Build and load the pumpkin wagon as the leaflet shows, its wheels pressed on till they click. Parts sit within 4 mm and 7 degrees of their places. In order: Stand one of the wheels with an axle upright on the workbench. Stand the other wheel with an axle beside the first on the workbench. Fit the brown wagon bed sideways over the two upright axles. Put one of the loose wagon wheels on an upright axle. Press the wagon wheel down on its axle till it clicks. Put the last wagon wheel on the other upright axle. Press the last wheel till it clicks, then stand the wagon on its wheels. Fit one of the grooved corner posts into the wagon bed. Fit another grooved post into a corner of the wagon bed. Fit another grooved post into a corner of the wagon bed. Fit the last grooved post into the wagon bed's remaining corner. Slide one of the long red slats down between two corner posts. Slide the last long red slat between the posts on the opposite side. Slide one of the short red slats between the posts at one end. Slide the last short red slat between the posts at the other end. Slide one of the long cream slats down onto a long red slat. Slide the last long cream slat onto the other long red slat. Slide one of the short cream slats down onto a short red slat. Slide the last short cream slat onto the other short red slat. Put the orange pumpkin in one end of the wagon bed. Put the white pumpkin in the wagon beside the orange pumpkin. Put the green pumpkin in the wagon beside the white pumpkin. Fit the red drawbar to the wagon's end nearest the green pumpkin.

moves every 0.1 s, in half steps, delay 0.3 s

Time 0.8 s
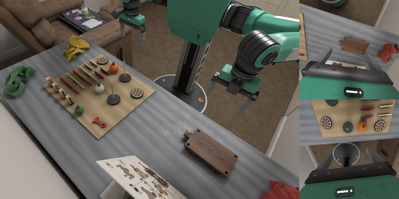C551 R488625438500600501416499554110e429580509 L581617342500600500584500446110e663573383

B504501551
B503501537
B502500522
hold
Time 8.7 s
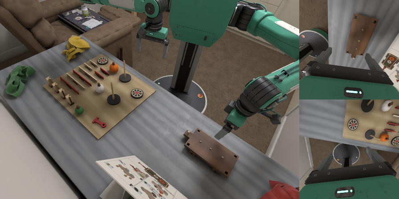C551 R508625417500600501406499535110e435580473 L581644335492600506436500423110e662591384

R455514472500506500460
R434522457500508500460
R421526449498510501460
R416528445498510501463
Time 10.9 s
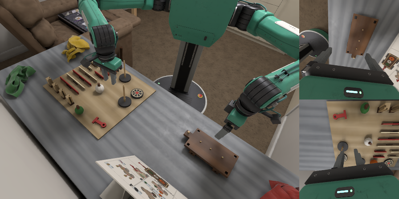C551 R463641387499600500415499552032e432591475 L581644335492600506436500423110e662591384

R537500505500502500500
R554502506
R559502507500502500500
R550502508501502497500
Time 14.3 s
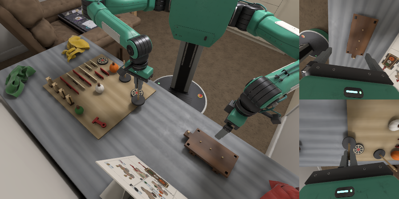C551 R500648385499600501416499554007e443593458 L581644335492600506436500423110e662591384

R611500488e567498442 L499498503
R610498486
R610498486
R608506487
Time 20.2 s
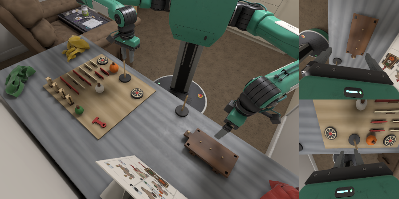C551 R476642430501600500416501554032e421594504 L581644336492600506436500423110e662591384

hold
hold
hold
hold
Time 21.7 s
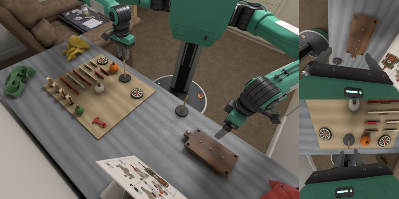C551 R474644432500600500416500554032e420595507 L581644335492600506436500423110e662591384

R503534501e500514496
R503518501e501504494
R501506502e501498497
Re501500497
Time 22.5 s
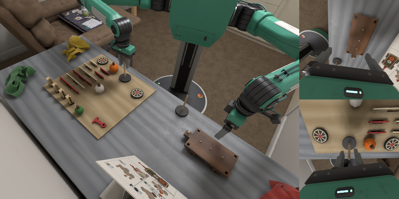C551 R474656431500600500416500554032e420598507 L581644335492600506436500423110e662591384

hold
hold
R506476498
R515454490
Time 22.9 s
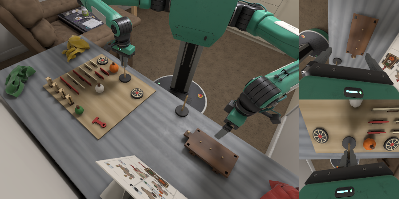C551 R474656431500600500416500554007e420598507 L581644335492600506436500423110e662591384

R541458471
R568476454
R585488443
R585496440
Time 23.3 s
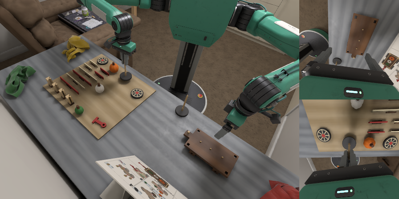C551 R478649429500600500416500554007e421596502 L581644336492600506436500423110e662591384

R585498443e543490398
R585498443e548490402
R583498441e553490406
R583500441
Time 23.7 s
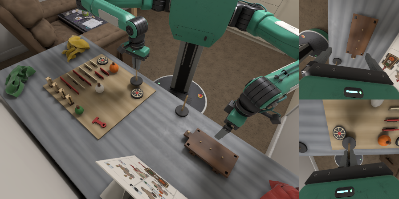C551 R495648416500600501416499554007e429594480 L581644335492600506436500423110e662591384

R583498441
R582498442
R579506446
R569514453
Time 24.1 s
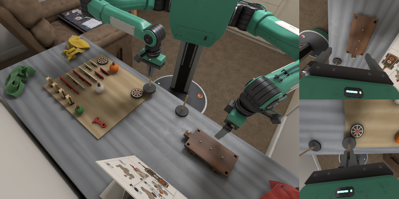C551 R513648403500600500416500554007e441592461 L581644335492600506436500423110e662591384

R543526470
R517532489
R501524502
hold
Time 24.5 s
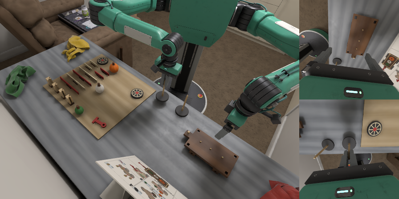C551 R527651392499600500416499554007e452594448 L581644335492600506436500423110e662591384

hold
hold
hold
hold
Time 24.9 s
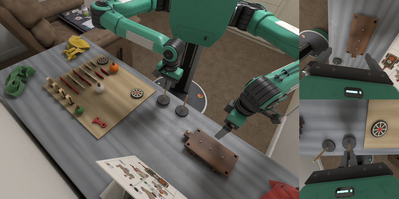C551 R527655392500600500416500554007e453596448 L581644335492600506436500423110e662591384

hold
R497498502
hold
hold
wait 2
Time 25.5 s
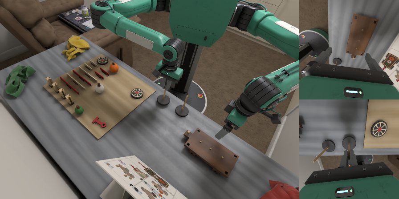C551 R527655392500600500416500554007e452596448 L581644335492600506436500423110e662591384

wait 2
R499504503
R498510504
R498514504
R498514504
hold
R499502503
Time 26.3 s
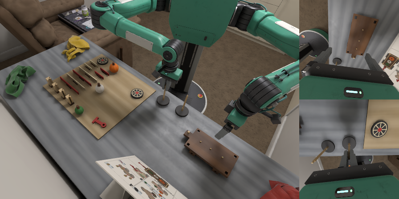C551 R526657393500600500416500554007e452597448 L581644335492600506436500423110e662591384

hold
hold
R499500503500500500517
hold
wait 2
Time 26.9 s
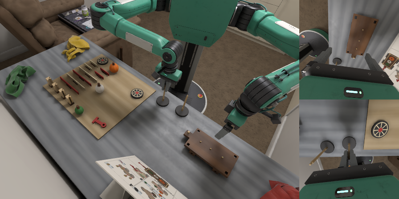C551 R526658393500600500416500554007e452597448 L581644335492600506436500423110e662591384

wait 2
R499470503 L478506507502500499460
R497440502 L455516512502500499460
R478428507e488460515 L432524520500500500460e447508489
R455436515 L420530523500500500465e437510488
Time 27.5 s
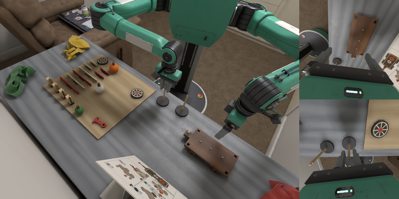C551 R526658393500600500416500554024e452597448 L581644335492600506436500423110e661591384

R425458525 L412534526e425516487
R404484532500500500540 L411538524e421522489
R392506532500500500540 L420544521e432522494
R396520531500500500540 L435550518499502503500
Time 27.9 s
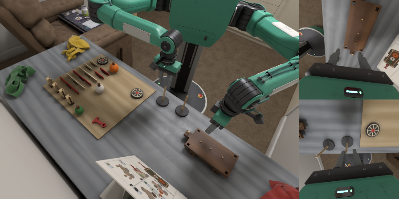C551 R520644394500600500416500554024e446590455 L566650339493599507436501423052e648593381

R416548526500500500524 L464546511
R441576519 L489538505
R469596511 L503522501
R491598504
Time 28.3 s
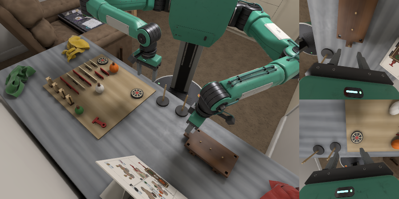C551 R500645400500600499416500554076e436592467 L552659342493599507435501424052e639597380

R501582502e505536492
R502558503e505520492
R501528502e502510496
R501506502500500500500
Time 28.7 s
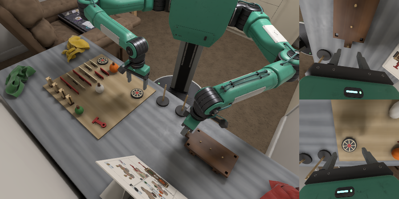C551 R492664403500600500415500553082e432602473 L550664343492599507435500424052e637600380

hold
hold
hold
hold
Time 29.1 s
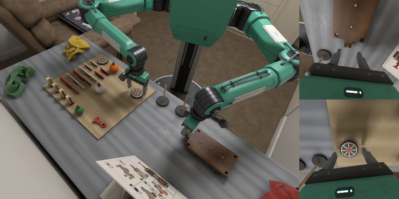C551 R492672403500600500415500553082e432604473 L550664343492599507435500424052e638600380

R503498501
R504498500
hold
hold
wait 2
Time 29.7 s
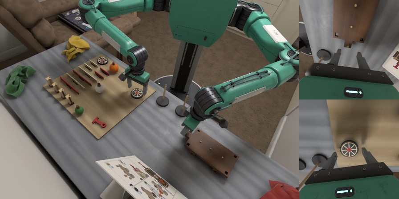C551 R492672403500600500415500553082e432604472 L550664343492599507435500424052e638600380

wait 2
L510514501499500498500
L517530501500500496500
L520544501
L514546500499502498500
L508542502499502498500
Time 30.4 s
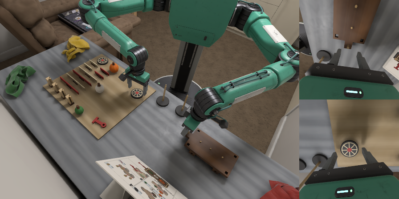C551 R492672403500600500415500553082e432604472 L552668343493600507435501424052e638601380

L504530502e487512499
L501514502
hold
hold
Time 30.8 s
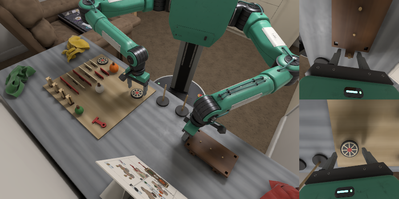C551 R492672403500600500415500553082e432604472 L554676343495600507434502425052e638605380

L501498502500500500460
L501498502500500500460
L501498502500500500460
L501498502500500500471
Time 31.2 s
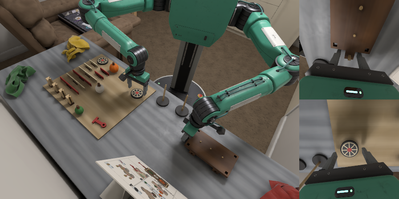C551 R492672403500600500415500553082e432604472 L554677343495600506434501425051e638605380

hold
hold
L502492503493500507500
L503486505485500514500
L506480506477500520500
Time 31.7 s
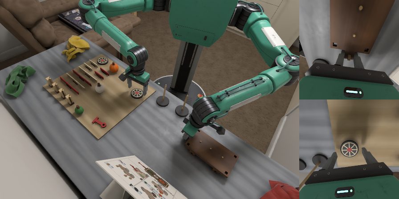C551 R492672403500600500415500553082e432604472 L554677343495600506434501424028e638605380

L509478506472500523500
L510478508469500525500
L509478511471500526500
L509480511471500526500
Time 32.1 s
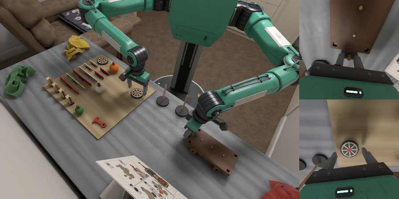C551 R492672403500600500415500553082e432604472 L554674343482598492435482426028e650604381

L509482511470500524500
L510484512470500524500e553508516
L511486514470500524500
L511488514470500524500
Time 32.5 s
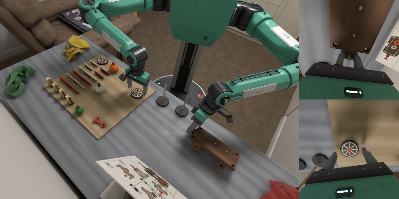C551 R492672403500600500415500553082e432604472 L556671345466590474440458432028e661605383

L511488514471500526500
L511488514471500526500
L513486516471500526500
L511480517471500526500
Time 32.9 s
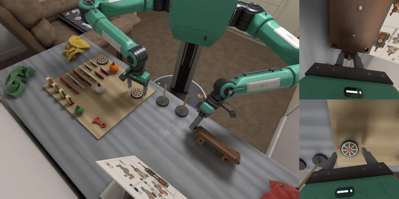C551 R492672403500600500415500553082e432604472 L558668348449573454451431446028e675610388

L508472516470498524500
L499450517470496524500
L488426518470492524500
L478404521469490522500e488526500
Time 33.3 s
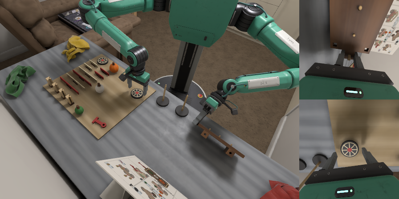C551 R493672403500600500415500553082e432604472 L560664351437551441466414462028e685620394

L468394528468490521500e472518490
L455400541471492518500e454518480
L444416558478492517500e433528474
L439432571481494515500e418530472
